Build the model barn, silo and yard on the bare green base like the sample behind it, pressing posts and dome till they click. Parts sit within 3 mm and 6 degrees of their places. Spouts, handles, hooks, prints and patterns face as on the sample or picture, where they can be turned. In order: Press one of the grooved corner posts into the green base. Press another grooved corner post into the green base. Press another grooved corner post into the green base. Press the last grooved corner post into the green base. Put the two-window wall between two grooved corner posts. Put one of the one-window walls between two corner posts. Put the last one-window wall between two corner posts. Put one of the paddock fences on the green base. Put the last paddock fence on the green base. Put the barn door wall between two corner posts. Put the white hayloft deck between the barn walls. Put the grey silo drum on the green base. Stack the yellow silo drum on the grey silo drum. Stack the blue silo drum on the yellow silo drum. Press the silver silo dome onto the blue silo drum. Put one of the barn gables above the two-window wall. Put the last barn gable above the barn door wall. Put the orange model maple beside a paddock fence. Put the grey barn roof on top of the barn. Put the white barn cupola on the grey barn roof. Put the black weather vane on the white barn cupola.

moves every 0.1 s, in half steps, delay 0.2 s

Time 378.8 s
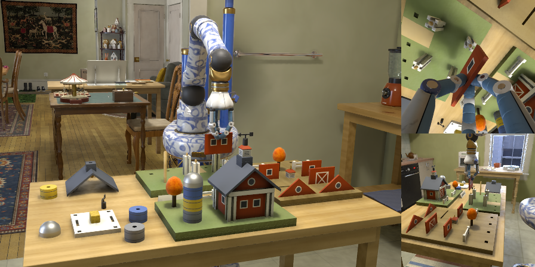C512 R518583622501600499534499406003t500490646i508506647m493506647e504493697

R494508499
hold
R500500500
hold
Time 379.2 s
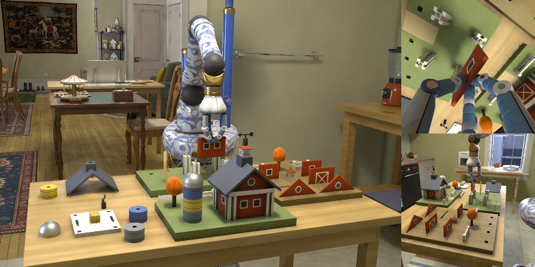C512 R515586622501600500534499406003t500490646i508506647m493506647e502492696

R500508502496500499500
R500518502494500499500
R500522502494500499500
R500520500
hold
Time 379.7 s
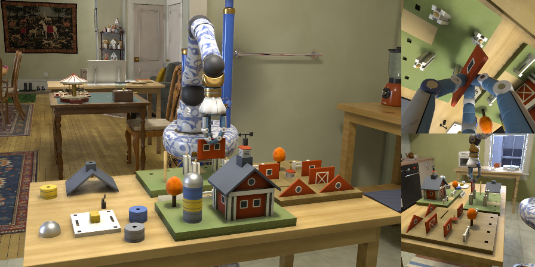C512 R515588622501600497534497406003t500490646i508506647m493506647e502492697

R500504500
hold
hold
R500520500
R500544500
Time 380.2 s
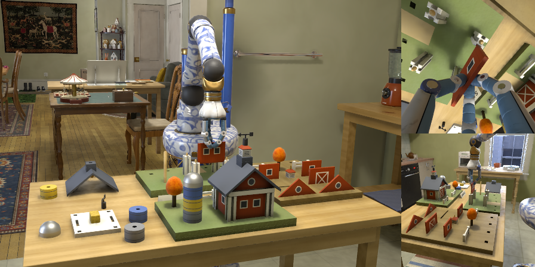C512 R515591622501600496534496406003t500490646i508506647m493506647e502492697

R500564500
R500568500
R500558502
R500542502
